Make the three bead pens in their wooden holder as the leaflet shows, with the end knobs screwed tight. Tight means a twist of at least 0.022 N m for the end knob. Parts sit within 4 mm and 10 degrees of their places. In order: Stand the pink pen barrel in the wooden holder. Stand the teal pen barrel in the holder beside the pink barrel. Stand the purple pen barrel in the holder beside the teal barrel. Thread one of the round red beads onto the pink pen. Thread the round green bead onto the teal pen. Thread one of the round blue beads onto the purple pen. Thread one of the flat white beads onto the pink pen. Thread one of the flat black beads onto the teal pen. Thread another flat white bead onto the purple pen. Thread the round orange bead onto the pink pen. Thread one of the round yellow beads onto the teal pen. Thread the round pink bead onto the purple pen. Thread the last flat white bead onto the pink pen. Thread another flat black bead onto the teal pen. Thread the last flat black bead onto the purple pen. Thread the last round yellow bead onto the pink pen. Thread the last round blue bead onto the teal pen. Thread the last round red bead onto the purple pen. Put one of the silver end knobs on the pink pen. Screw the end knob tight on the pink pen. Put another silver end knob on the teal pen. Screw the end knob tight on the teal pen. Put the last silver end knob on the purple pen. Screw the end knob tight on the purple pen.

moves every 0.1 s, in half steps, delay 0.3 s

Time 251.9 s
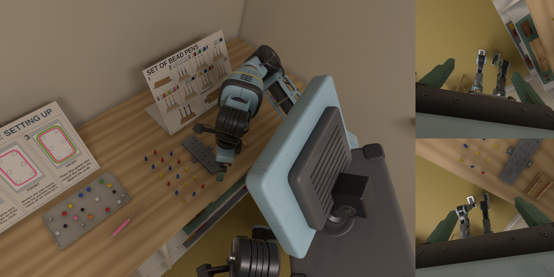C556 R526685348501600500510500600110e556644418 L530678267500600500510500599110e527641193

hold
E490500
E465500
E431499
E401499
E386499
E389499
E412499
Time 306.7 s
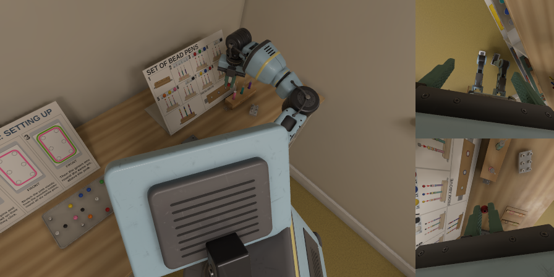C556 R540700449500600499596500472014e590660391 L468678233500600500505500600110e468641159

R509514510e501498498
hold
hold
hold
R501504504
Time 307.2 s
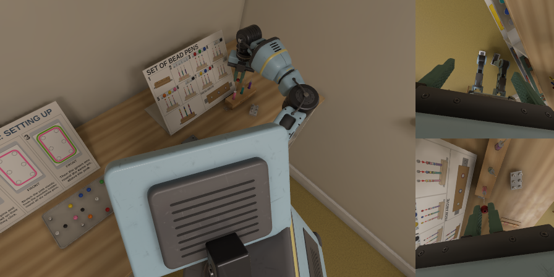C556 R549701457500600500596500472014e589658391 L468678233500600500505500600110e468641159

R501508509
R500510506
R499508502
R500508500
R500510500
R500512500
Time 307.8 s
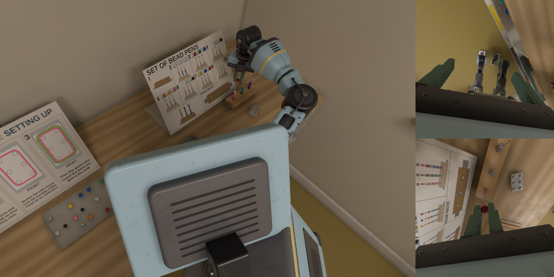C556 R549703458500600500596500472014e588659392 L468678234500600500505500600110e468641159

R500510500
hold
hold
hold
R500518500
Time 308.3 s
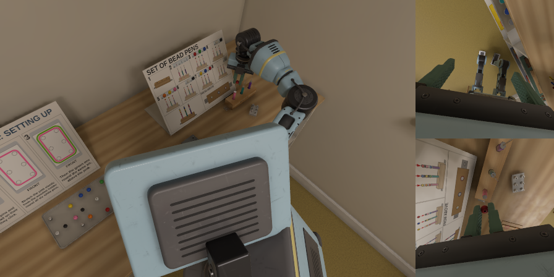C556 R549706458500600500596500472014e589660392 L468678234500600500505500600110e468641159

R500538500
R500550500
R502552501
R500544500
R500532500
R500518500e502514501
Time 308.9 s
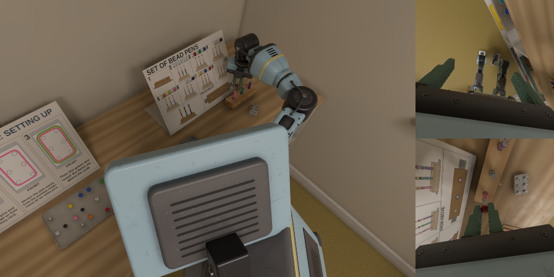C556 R549714458500600500596500472014e590662392 L468678234500600500505500600110e468641159

hold
hold
hold
R499504502500500500511
R500500500
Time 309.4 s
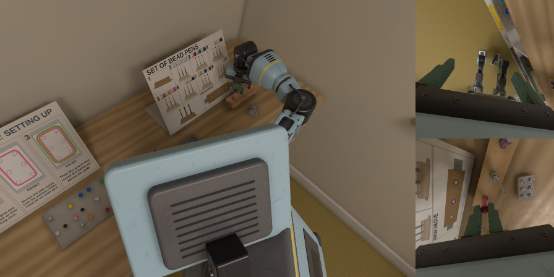C556 R549719458500600500596500472014e590665392 L468678233500600500505500600110e468641159

hold
hold
hold
hold
hold
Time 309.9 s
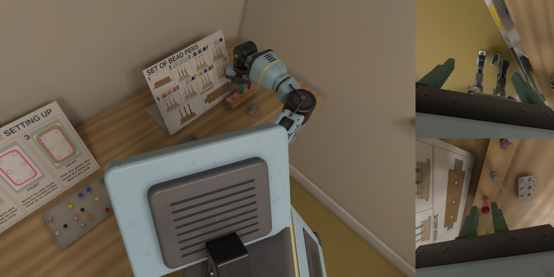C556 R549719458500600500596500472025e590665392 L468678234500600500505500600110e468641159

R500476500
R500448500
R500422500
R494412494500498500500e491472501
R463442471500494500500
R431484447500490500500
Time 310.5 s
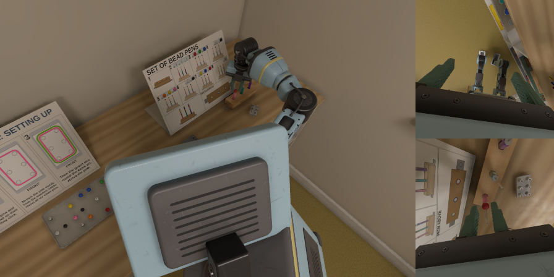C556 R549713458500600500596500472025e590662392 L468678234500600500505500600110e468641159

R417510434500488500500
R416518431500486500500
R416520431498486499500e490508509
R414520431498488499500e482512517
R413520432499488502500e476510519
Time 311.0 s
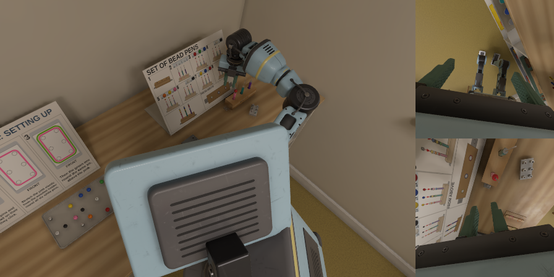C556 R537702448500600500598500479025e589658391 L468678233500600500505500600110e468641159

R415520433499488502500e471506522
R416520431500486500500e461506527
R414520431500486500500e452506530
R416520431499488502500e445514532
R416518431497488501500
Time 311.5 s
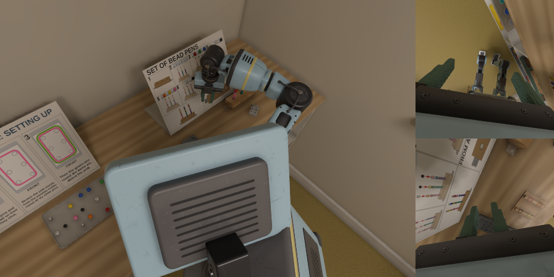C556 R514708429500600500600500490025e584660396 L468678234500600500505500600110e468641159

R415518433500486500500
R415520433500486500500
R416520431499488502500
R416520431499488502500
R416520431500488500500
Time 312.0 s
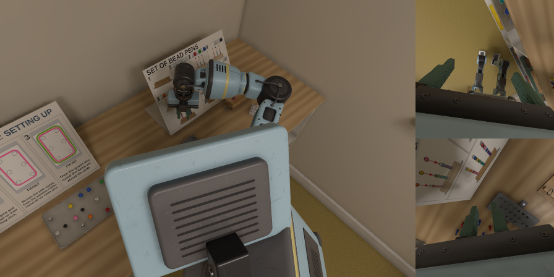C556 R488714408500600500600500505025e563664406 L468678234500600500505500600110e468641159

R415520433500486500500
R415520433500486500500
R416520431500488500500
R416520431500488500500
R416518431499486502500e397536480
